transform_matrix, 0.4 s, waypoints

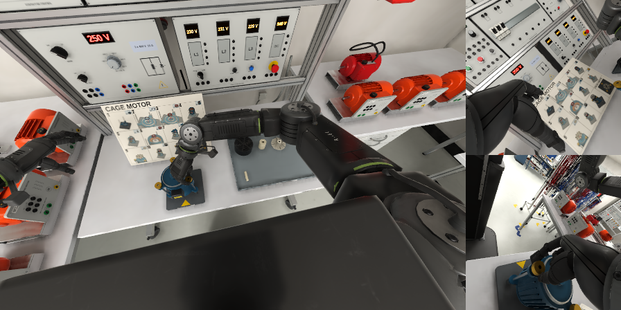R 359 107 182, 0 0 -100, -64 76 0, 3, tips 2 28 104, 26 49 105, 6 38 59, -8 35 52, -18 34 47. L 429 382 337, 38 -18 -91, -82 38 -42, 81, tips 13 10 103, 18 -89 104, 3 -90 105, -11 -90 102, -24 -88 86. Base. Camera 118 -11 721, 49 -10 -87, -20 -98 0
right matrix: -0.764 -0.645 -0.001 0.359 -0.645 0.764 0.001 0.107 0.000 0.002 -1.000 0.182; gripper: 0.003; thumb: 0.002 0.028 0.104; index: 0.026 0.049 0.105; middle: 0.006 0.038 0.059; ring: -0.008 0.035 0.052; little: -0.018 0.034 0.047
left matrix: -0.420 -0.824 0.380 0.429 -0.907 0.381 -0.177 0.382 0.002 -0.419 -0.908 0.337; gripper: 0.081; thumb: 0.013 0.010 0.103; index: 0.018 -0.089 0.104; middle: 0.003 -0.090 0.105; ring: -0.011 -0.090 0.102; little: -0.024 -0.088 0.086
base: 0.000 0.000 0.000

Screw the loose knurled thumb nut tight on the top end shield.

right gripper: 0.000; thumb: 0.011 0.032 0.104; index: 0.018 0.042 0.102; middle: 0.006 0.037 0.058; ring: -0.008 0.034 0.051; little: -0.017 0.034 0.048
left matrix: -0.420 -0.824 0.380 0.430 -0.907 0.381 -0.178 0.382 0.002 -0.419 -0.908 0.337
